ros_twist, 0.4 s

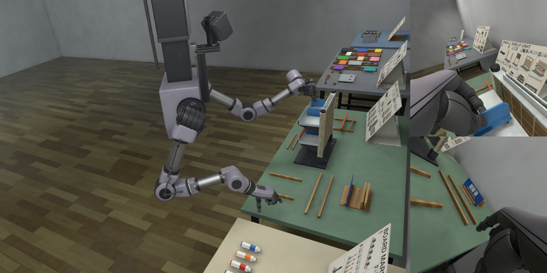R 350 -304 85, 26 -11 -96, 96 12 24, 64, tips 15 -7 125, 25 100 126, 5 44 74, -11 41 66, -27 38 59. L 731 309 311, 37 -14 -92, -54 -83 -9, 0, tips 15 -41 124, 21 -54 125, 5 -52 125, -12 -43 56, -28 -40 51. Base. Camera 145 -1408 1095, -4 87 -49, 99 -1 -10

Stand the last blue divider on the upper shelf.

right_twist: {linear: {x: 0.000, y: 0.000, z: 0.000}, angular: {x: 0.00, y: 0.00, z: 0.00}}
right_gripper: {position: 0.064}
right_thumb: {thumb_x: 0.000, thumb_y: 0.000, thumb_z: 0.000}
right_index: {index_x: 0.000, index_y: 0.000, index_z: 0.000}
right_middle: {middle_x: 0.000, middle_y: 0.000, middle_z: 0.000}
right_ring: {ring_x: 0.000, ring_y: 0.000, ring_z: 0.000}
right_little: {little_x: 0.000, little_y: 0.000, little_z: 0.000}
left_twist: {linear: {x: 0.000, y: 0.000, z: -0.006}, angular: {x: 0.00, y: 0.00, z: -0.02}}
left_gripper: {position: 0.000}
left_thumb: {thumb_x: 0.000, thumb_y: 0.000, thumb_z: 0.000}
left_index: {index_x: 0.000, index_y: 0.000, index_z: 0.000}
left_middle: {middle_x: 0.000, middle_y: 0.000, middle_z: 0.000}
left_ring: {ring_x: 0.000, ring_y: 0.000, ring_z: 0.000}
left_little: {little_x: 0.000, little_y: 0.000, little_z: 0.000}
cmd_vel: {linear: {x: 0.000, y: 0.000}, angular: {z: 0.000}}
